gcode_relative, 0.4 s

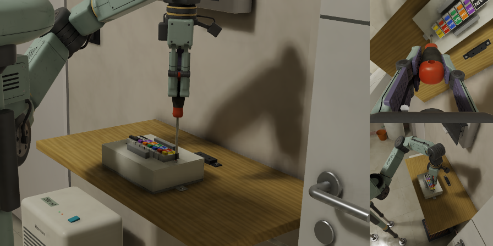R 544 -222 233, -1 0 -100, 87 49 -1, 30. Base. Camera -564 -897 543, 82 49 -29, 52 -85 3

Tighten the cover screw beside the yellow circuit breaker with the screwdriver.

G91 G1 X0.7 Y1.4 Z0.7 A0.0 B-0.1 C51.1 S20.3
